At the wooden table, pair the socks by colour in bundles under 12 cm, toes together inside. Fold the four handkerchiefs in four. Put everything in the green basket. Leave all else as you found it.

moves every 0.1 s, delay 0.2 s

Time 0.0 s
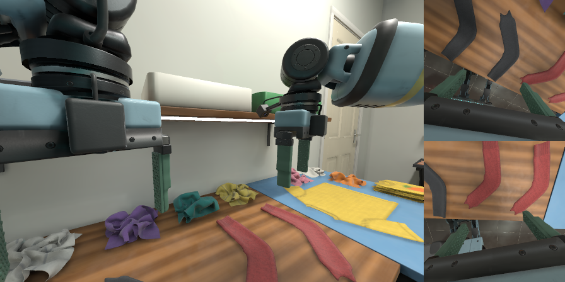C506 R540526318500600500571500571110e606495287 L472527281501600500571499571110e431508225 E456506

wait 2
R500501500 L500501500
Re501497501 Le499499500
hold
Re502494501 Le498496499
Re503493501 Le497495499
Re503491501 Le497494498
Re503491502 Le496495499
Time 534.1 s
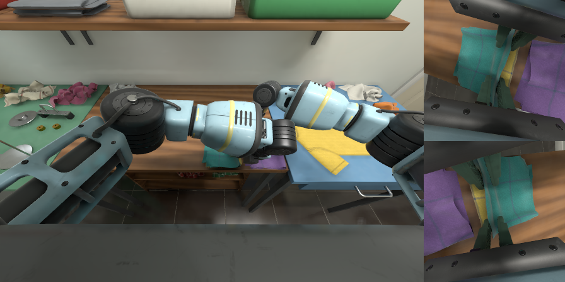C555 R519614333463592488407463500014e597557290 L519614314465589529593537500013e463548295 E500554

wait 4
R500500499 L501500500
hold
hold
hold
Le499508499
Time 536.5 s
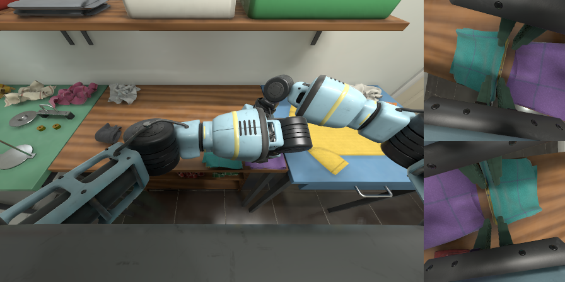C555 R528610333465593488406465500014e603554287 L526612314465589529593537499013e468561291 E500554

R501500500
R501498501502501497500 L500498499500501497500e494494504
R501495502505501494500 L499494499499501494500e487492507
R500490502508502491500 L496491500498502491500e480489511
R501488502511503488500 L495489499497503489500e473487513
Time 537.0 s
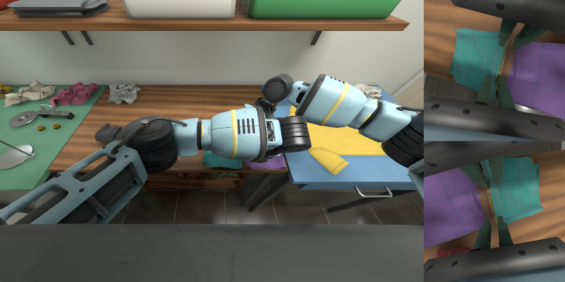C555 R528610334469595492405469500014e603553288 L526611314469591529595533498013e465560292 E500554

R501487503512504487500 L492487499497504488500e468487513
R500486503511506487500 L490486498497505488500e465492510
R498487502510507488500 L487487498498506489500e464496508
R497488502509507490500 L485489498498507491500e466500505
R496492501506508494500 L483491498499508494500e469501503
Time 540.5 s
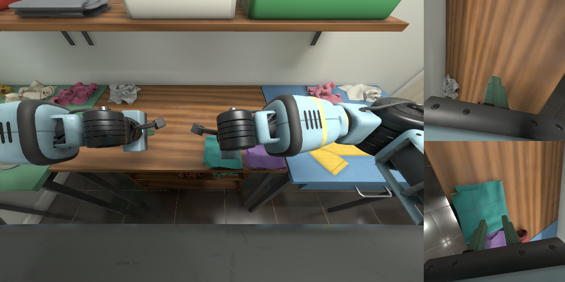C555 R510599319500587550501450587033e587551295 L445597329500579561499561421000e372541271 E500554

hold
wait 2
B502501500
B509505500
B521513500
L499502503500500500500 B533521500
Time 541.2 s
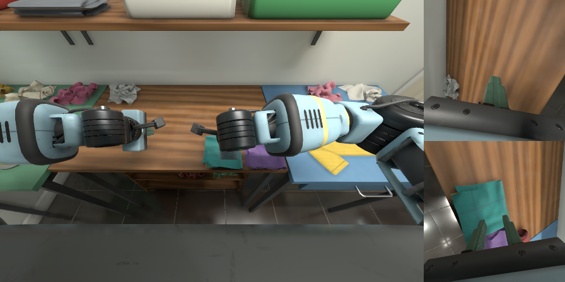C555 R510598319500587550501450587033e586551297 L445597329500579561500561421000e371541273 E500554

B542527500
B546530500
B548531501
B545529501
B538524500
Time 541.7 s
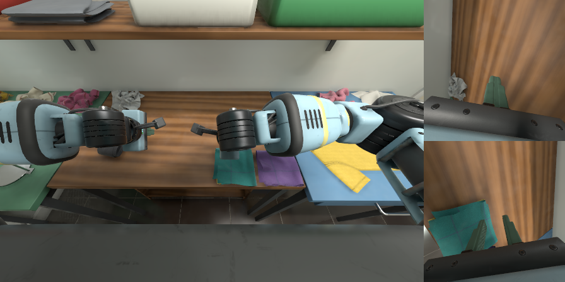C555 R510598319500587550500450587033e585551298 L445597329500579561500561421000e370541274 E500554

B529519500
B517511500
hold
hold
L496498502 B500500500
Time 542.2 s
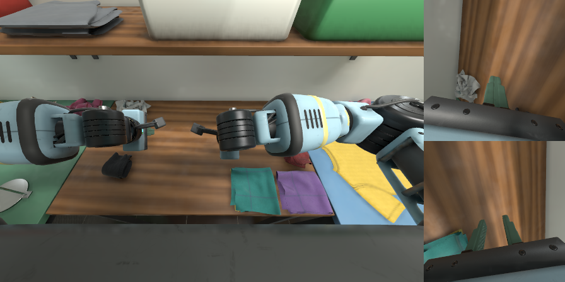C555 R510599319500587549500451587033e587551294 L445597329501579561500561421000e373541271 E500554

L487500509
L479503515
L477503517499500500500
L476502519
L474504521
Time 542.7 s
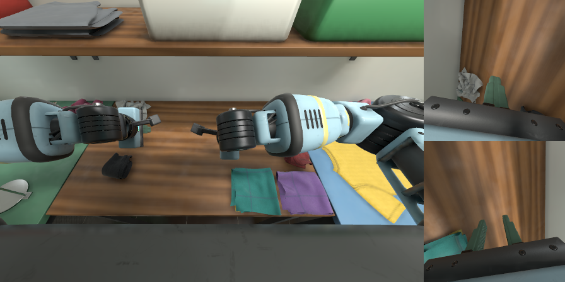C555 R510598319500587550500450587033e587551295 L439598334500579561500561421000e369541267 E500554

L473507523499500500500
L475508523
L479508520
L482509517499500500500e500499500
L486508514
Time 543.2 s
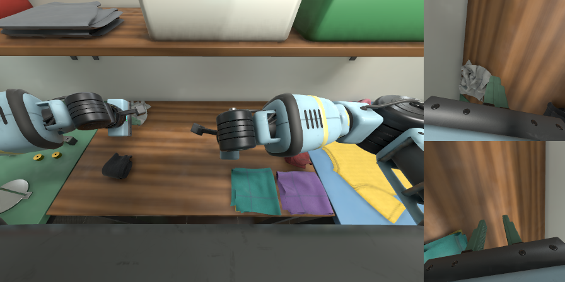C555 R510598319500587550500450587033e587551295 L425601346500580560500560420000e366542264 E500554

L491505510
L496504504
L499501501
hold
L500499500
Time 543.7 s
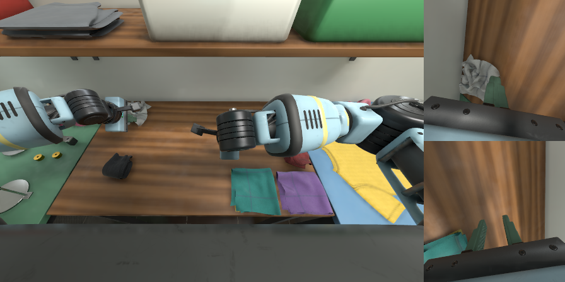C555 R510599319500587550500450587033e587551295 L419604352500581559499559419000e367543265 E500554

hold
hold
hold
L499500500
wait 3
L500501503499501501500
L499502506498502501500
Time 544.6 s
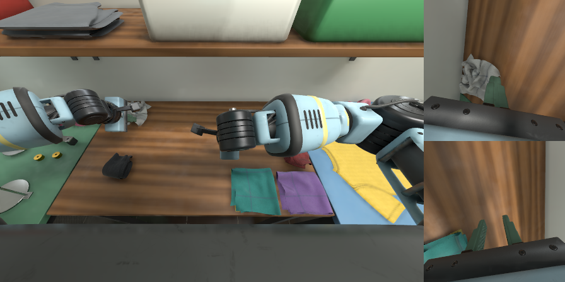C555 R510599319500587550500450587033e587551295 L419604352500581559499559419000e367542265 E500554

L498504509498502501500
L498505511498502502500
L497507512497503502500
L497508511497503502500
L497509510498502502500
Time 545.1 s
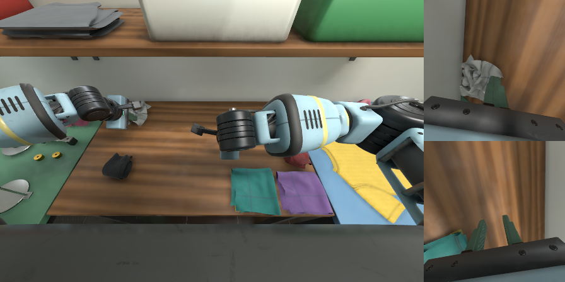C555 R510599319500587550500450587033e587551295 L418606356500583556495556417000e369543268 E500554

L497509508498502501500
L498510506
L498510504
L498511503
L497512503
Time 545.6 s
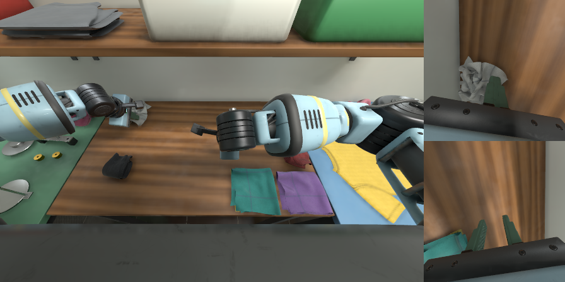C555 R510599319500587550500450587033e587551295 L417611361501585553491553416000e372544271 E500554

L498512502
L499511501500500501500
L499508501e503500504
L499506501
hold
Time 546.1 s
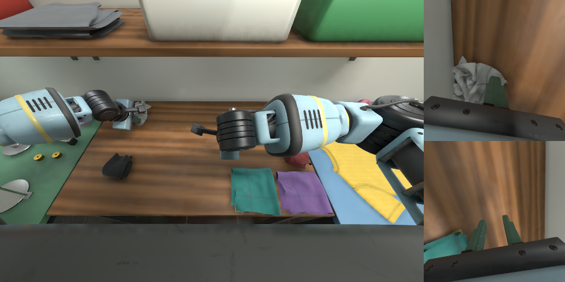C555 R510599319500587550500450587033e587551295 L416617362500585553490553416000e373546273 E500554

hold
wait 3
L500501500
L500502500
L500502500
L500502500
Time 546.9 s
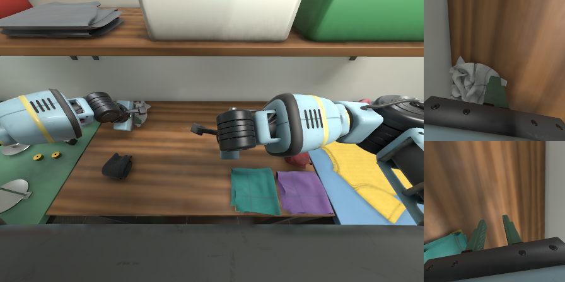C555 R510598319500587550500450587033e587551295 L416618362500585553490553416000e373546273 E500554

hold
L500502500
hold
L502502498
L505502495
L511502489
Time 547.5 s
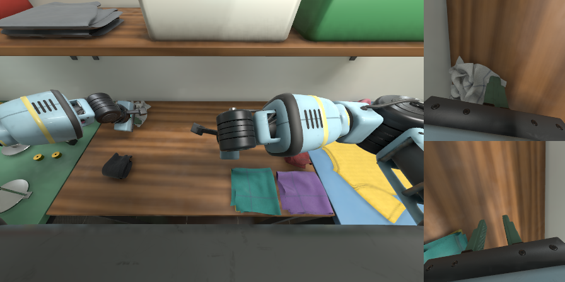C555 R510598319500587550500450587033e587551295 L416619362500585553491553416000e373547273 E500554

L518502484
L522502481
L523502480
L523502479
L524502479
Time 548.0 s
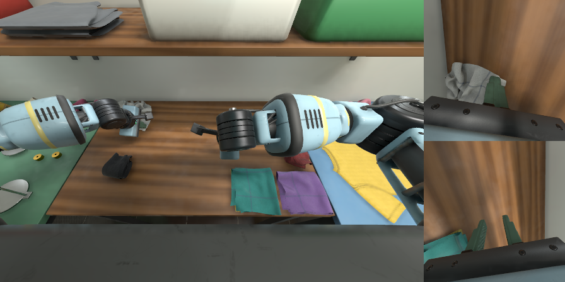C555 R510598319500587550500450587033e587551295 L425619354500585553491553416000e373547272 E500554

L523502480
L524502480
L524502479
L524502479
L523502479
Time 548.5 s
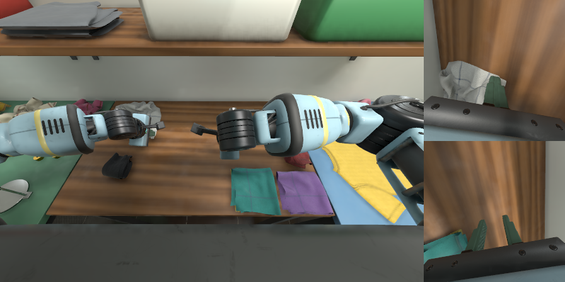C555 R510598319500587550500450587033e587551295 L438619342500585553491553416000e375549274 E500554

L523502480
L523502480
L523502480
L523502479
L524502479
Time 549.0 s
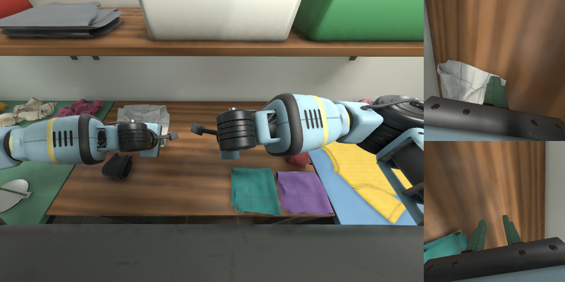C555 R510598319500587550500450587033e587551295 L450619332500584554491553416000e379552278 E500554

L524502479
L524502479
L523502480
L523502480
L523502480
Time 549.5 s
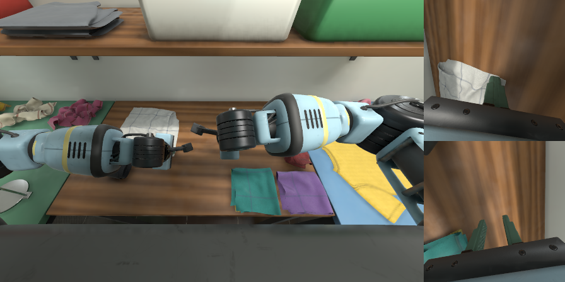C555 R510598319500587550500450587033e587551295 L463619320500584554491553416000e387556283 E500554

L524502479
L521502482
L515501487
L508501492
L504502497
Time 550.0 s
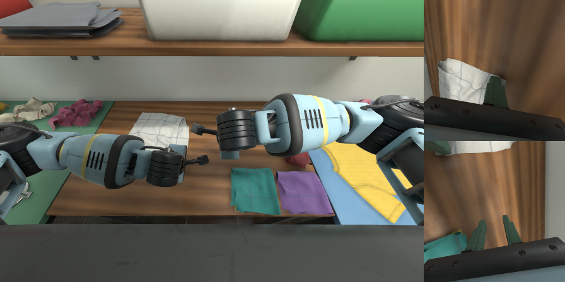C555 R510598319500587550500450587033e587551295 L473619311500585553491553416000e397561288 E500554

L501502499
hold
hold
R505500500 L504502500
R510500500 L510502500
R515500500 L516502501
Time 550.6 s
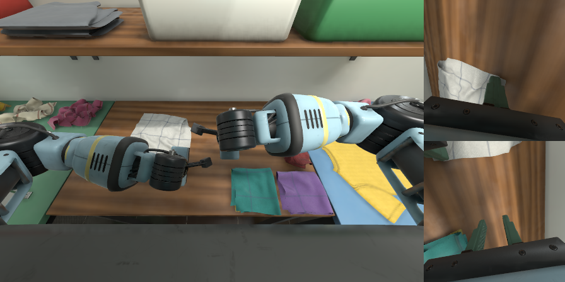C555 R510598319500587550500450587033e587551295 L474619310500585553491553416000e398562289 E500554

R519500500 L520502501
R522500500 L523502501
R524501500 L524502501
R524501500 L525502501
R524500500 L525502501e525501507
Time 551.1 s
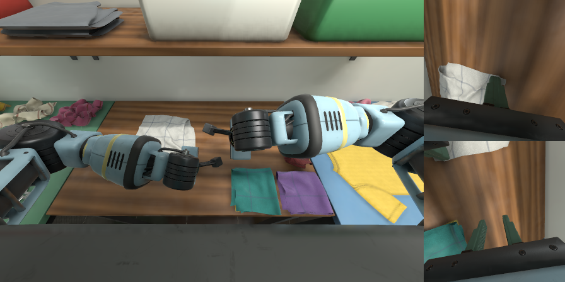C555 R520598319500587550500450587033e598551291 L484619311500585553491553416000e409564292 E500554

R524500500 L525502501
R524500500 L524502501
R522500500 L522502501
R518500500 L519502501
R514500501 L515502501
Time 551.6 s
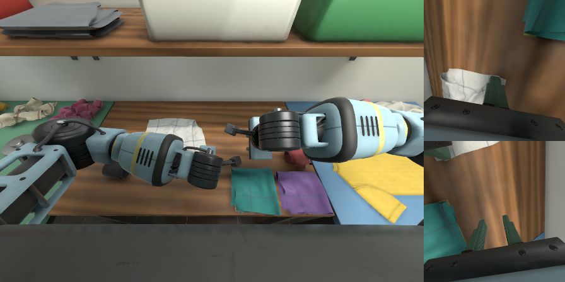C555 R533598319500587550501450587033e611550283 L497619311500585553491553416000e422565295 E500554

R510500501 L511502501
R505500500
hold
hold
hold
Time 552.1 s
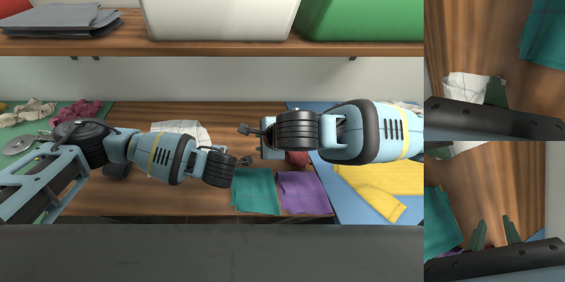C555 R539598319500587550500450587033e615550280 L503619311500585553491553416000e427566296 E500554

hold
R499500501
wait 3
L500496500
L500490500499500500510
L498484501500500500506
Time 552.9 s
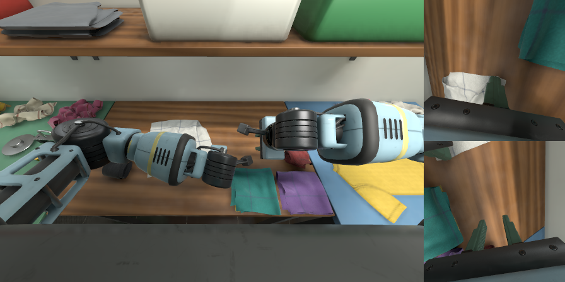C555 R538598319500587550500450587033e614550280 L503619311500585553491553416000e427566296 E500554

L495482501500500500509
L491481502499499499500
L486482504499499499506e484486502
Re500496501 L480484506498498499500
L476487507497497498504
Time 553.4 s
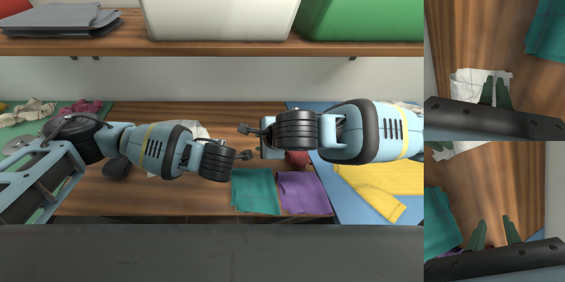C555 R538598319500587550500450587033e614550280 L500610312500585552492552415014e422560297 E500554

L474490507497497498500
L474493508497497498500
L480496506497497499500
L486499504498498499500
L493500502
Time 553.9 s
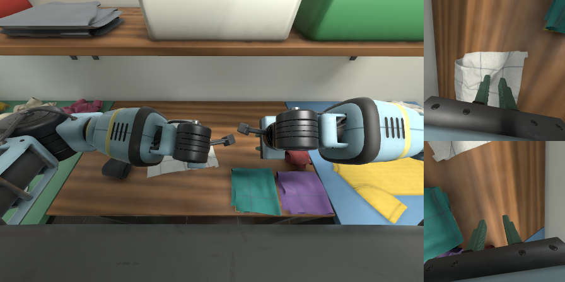C555 R538598319500587550500450587033e614548280 L487604316501588548498548412018e408557294 E500554

L497500501
hold
hold
hold
B493504500
B481511500
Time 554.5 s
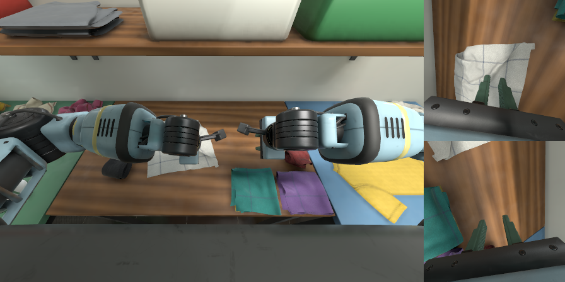C555 R538598319500587550500450587033e614548280 L484603317501588547499547412018e406557293 E500554

B468519499
B457524499
B452527499
B451528499
B454527499
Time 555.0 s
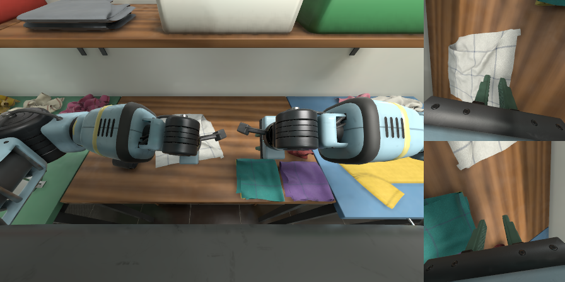C555 R538598319500587550500450587033e613548277 L484603317501588547499547412018e404557290 E500554

R500501501 B460523499
B471516499
L502501502 B484509499
hold
hold
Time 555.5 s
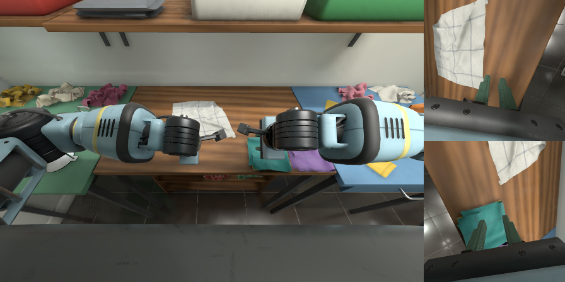C554 R539598319500587550500450587033e615549281 L484603317501588547499547412018e406557294 E500554

hold
hold
hold
hold
hold
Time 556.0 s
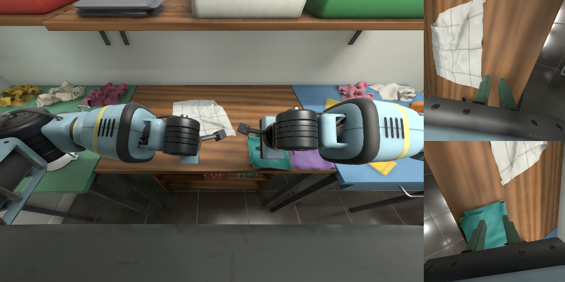C555 R538598319500587550500450587033e614548280 L484603317501588547499547412018e406557293 E500554

R496502504498499500500 L496501503498499500503
R491505509495498500500 L492503506496498499505
R487507514493498499500 L487505510493497499500
R484509517491498499500 L484506513491497500500
R481510519489497499500 L482506514490496499500
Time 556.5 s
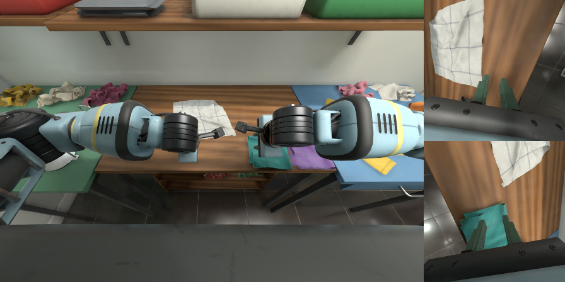C555 R536600322499589545499455589033e610549283 L482604318500590543501543410023e403557292 E500554

R480511521489496499500 L480506515489496499505
R479511522489496499500 L480507515489496499500
R480511521488496500500 L480507515490496499500
R480511521489497500500 L481507515490496499500
R481511521489497499500 L481506514489495499504
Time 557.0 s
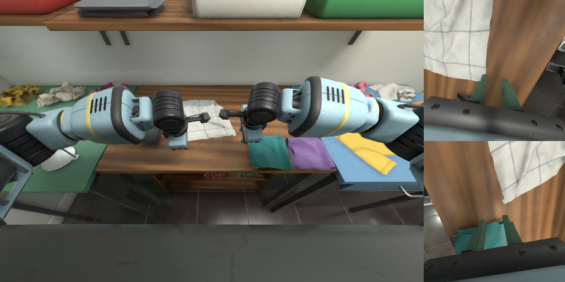C555 R525605333499597526492475596033e596550292 L471608326499597524508524403028e398557289 E500554

R483509519490497499500 L483505513490496499500
R485508516492497499500 L485504512492497499500
R489506512494498499500 L489503509494497500500
R492504508496499500500 L493502505496498500500
R496501504498499500500 L497501503
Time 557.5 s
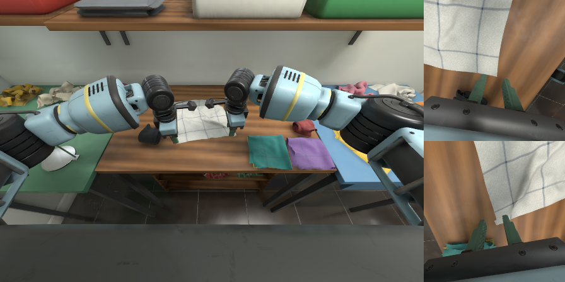C555 R515611343500600506486494599033e579552297 L462611334500600506516506401032e397557289 E500554

R499500502
hold
hold
hold
hold
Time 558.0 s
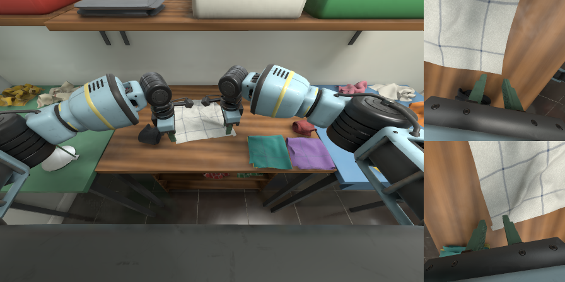C555 R514611345500600503485497599033e576552298 L461611335500600503517503402032e397557289 E500554

R503501500 L503501500500498500500
R506503501 L506503500500495500500
R508505502 L509505500500493501500
R508506502500499500500 L510506501500493501500
R507508502 L509508501500494500500
R506510501e504501499 L506510500500495500500e505502502
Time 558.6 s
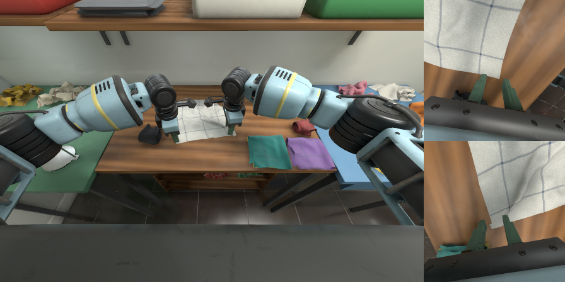C555 R517613345500600503484497599033e578553297 L464613335499600503526504403032e400558290 E500554

R503510500 L503510500
R501509500 L501509500
R500508500 L500508500
R499506500 L500506500
hold
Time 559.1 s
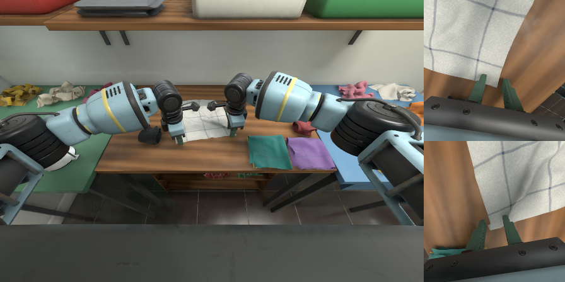C555 R519618346500600503484497599033e579555297 L466618335498600503530503405032e402560291 E500554

R500501500 L500501500
hold
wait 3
R500501500 L500502500
R500503500 L500503500
R500504500 L500503500
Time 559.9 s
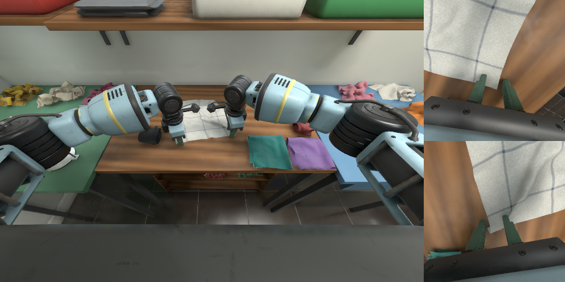C555 R518619346500600503484497599033e579555297 L466619335499600503530504405032e402560291 E500554

R500503500 L500503500
R500503500500500500497 L500503500
R500503500500500500490 L500504500
R500503500500500500490
R500503501500500500509
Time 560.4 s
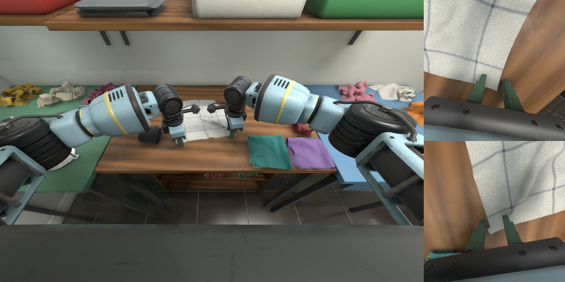C555 R518620346499600504484496599024e579556297 L466620335499600503530504405032e402561291 E500554

hold
R500504500499500500496 L500503501500500500496
R500503501 L499503502
R500503503500500500494 L499503504500500500494
R500503503 L498503505
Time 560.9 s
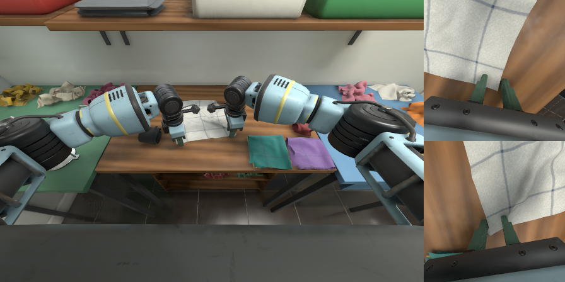C555 R518620346499600503484497599028e578556297 L466620335499600503530503405029e402561291 E500554

R500503503500500500496 L498503503500500500495
R500503504 L498503503
R500503503500500500495 L499503504500499501495
R499503503 L499503504
L499503502500500500500
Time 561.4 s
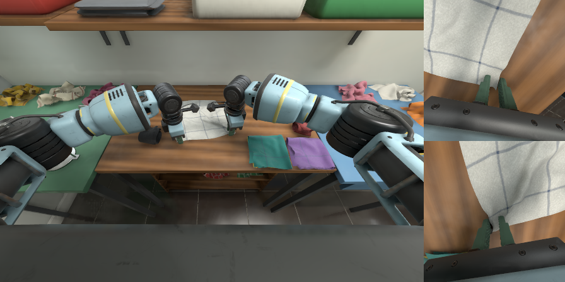C555 R518620348499600504484496599013e577556297 L466620337499600503530503405013e403561291 E500554

R500503501
R500503501499500500493 L499503501500500500493
R500503501499500500493 L499504501500500500493
R500503499500500500495
L499503500
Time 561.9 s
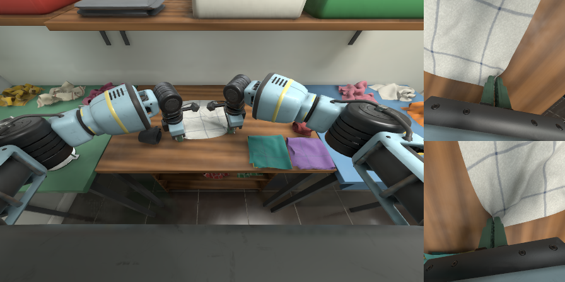C555 R518619348499600504484496599003e577556297 L466620338499600504530504405004e403561291 E500554

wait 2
R501503500
hold
L499504500
hold
R500504500
L499503500
hold
R501503500
L499504500
hold
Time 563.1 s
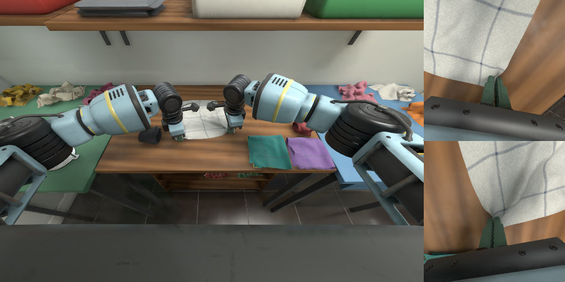C555 R518619348499600504484496599002e577556297 L466620338499600504530504405004e403561291 E500554

hold
L499503500
hold
hold
R500504500 L499504500
hold
R501503500
L499503500
hold
hold
L499504500
hold
R500504500
L499503500
hold
R500503500 L499504500
hold
hold
hold
L499503500
hold
hold
L499504500
hold
hold
R500504500 L499503500
hold
L499504500
R500503500
hold
hold
L499503500
hold
hold
L499504500
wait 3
L499503500
hold
R500502500 L499502500
R500501500 L499501500
R500499500 L499499501
R500498500 L499498501499500500495
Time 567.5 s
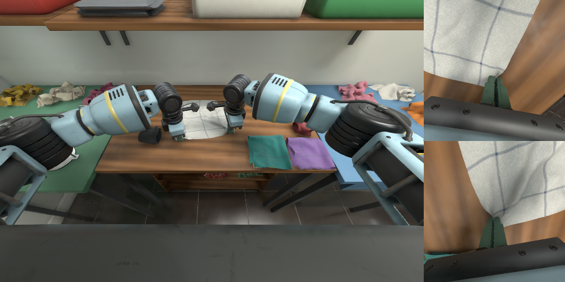C555 R518619348499600504484496599002e577556297 L466620337499600504530504405003e403561291 E500554

hold
L500499500
hold
hold
hold
hold
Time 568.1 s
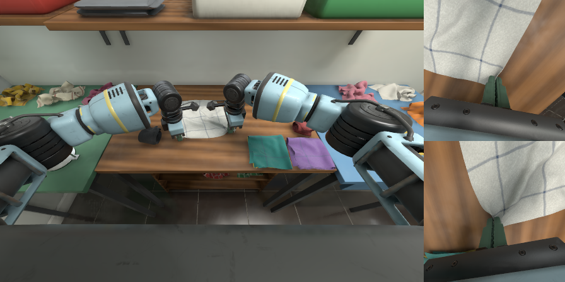C555 R518619348499600504484496599002e577556297 L465619338499600503530503405002e403561291 E500554

R500498498501502501500 L500498502502503500500
R499495496503504503500 L500495504505507499500
R499491495505505504500 L500491506507510497500
R499489493507507505500 L499488506508512497500
R498485493509507505500 L500485506510512497500
R498482492510507505500 L500482505511511497500
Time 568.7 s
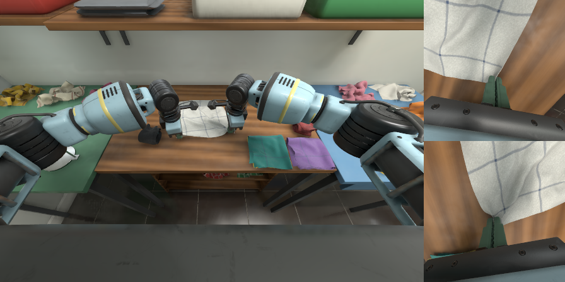C555 R517615346494599512492488599002e584555295 L465615340503599512516512402002e399559290 E500554

R498480492510506504500 L500480504512509498500
R499479492511504503500 L500478503512506498500
R500476493513503502500 L500475501513502499500
R500473493514502501500e512487497 L501472499515500499500
R500469492515502500500 L501469496516499500500
